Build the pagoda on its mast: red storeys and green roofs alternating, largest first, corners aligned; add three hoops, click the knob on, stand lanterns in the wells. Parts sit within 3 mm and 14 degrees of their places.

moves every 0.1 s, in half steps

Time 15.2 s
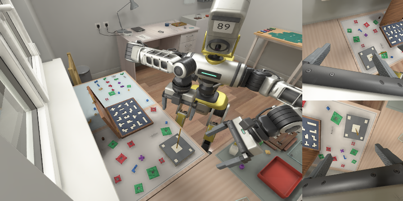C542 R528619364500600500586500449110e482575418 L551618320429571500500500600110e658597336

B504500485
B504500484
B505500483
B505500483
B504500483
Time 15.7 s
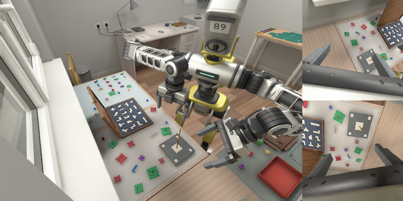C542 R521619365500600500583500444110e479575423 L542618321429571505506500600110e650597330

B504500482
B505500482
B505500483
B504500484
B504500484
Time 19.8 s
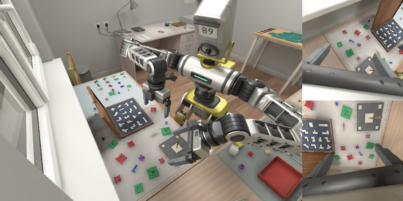C542 R506623373500600500572500431110e473578436 L519622325431571516523500597110e627601316

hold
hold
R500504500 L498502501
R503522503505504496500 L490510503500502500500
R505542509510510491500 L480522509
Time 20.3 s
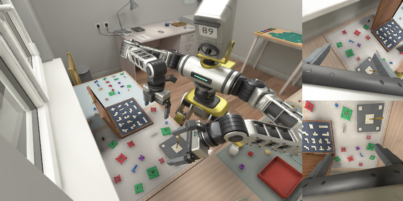C542 R506626373502600503571501429110e473579436 L518623326431571517524500597110e626601316

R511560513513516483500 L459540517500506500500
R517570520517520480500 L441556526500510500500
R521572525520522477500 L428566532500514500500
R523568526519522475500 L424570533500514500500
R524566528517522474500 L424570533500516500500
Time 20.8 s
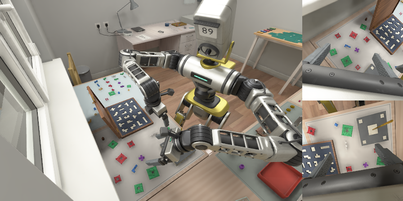C542 R511645379524596516556500417110e469591436 L500640333434571525534499594110e610607315

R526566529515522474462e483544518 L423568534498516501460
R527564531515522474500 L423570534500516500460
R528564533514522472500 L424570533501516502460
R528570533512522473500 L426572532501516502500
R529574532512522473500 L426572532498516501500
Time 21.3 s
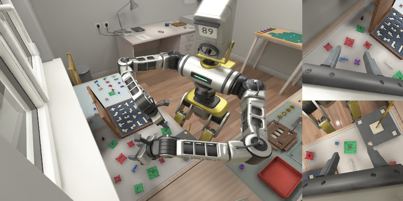C542 R519664388551583521537500407072e464606442 L479660342439571535549500587058e587618321

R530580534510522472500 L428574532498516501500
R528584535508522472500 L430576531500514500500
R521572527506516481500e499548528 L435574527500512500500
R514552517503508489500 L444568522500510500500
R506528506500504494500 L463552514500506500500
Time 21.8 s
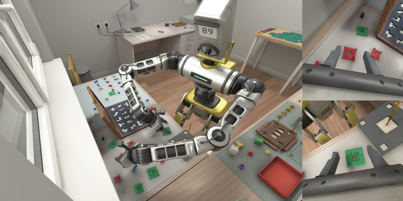C542 R525682395569571517523500403072e463621450 L462679350444571543560499580058e564629339

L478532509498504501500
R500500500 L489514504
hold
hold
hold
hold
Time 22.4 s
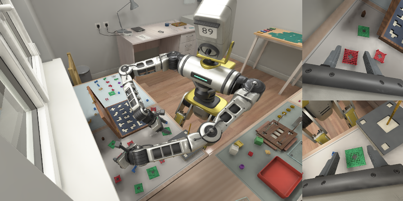C542 R525682395569570516523500403072e463622451 L460682351444571543561500580058e559630345

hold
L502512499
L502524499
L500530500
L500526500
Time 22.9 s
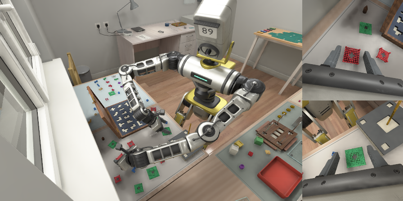C542 R525682395569571516523500403072e463622451 L460687351444571543561500580058e558632347

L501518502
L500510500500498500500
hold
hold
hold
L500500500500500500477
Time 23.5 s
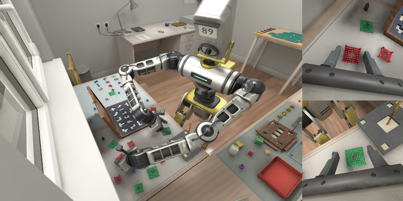C542 R525682395569571516523500403072e463622451 L460689351444571542560500580058e558633348

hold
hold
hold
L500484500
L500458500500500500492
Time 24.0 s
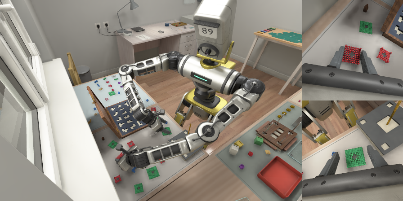C542 R525682395569570516523500403072e463622451 L460687351444571542560500580042e558633347

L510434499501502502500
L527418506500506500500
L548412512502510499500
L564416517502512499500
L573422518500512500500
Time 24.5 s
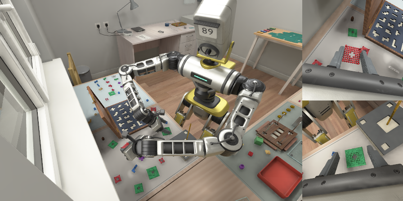C542 R525682395569570516523500403072e463622451 L469667353446571545564500577042e571625331

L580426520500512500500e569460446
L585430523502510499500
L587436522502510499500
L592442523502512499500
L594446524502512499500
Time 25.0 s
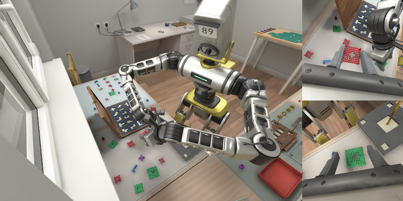C542 R525682395569570516523500403072e463622451 L495647359451571551572500569042e591616319

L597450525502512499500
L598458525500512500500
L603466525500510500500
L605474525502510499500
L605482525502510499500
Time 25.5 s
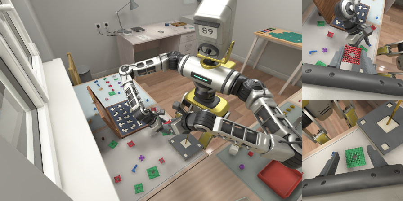C542 R525682395569570516523500403072e463622451 L523637366455571555578500563042e613612315

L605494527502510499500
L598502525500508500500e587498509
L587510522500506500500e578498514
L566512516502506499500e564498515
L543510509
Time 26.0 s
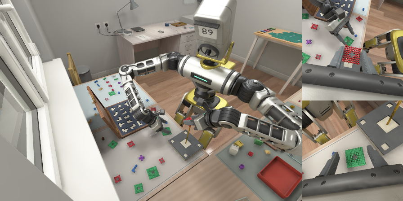C542 R525682395569571516523500403072e463622451 L546639372458570558581500558042e636611318

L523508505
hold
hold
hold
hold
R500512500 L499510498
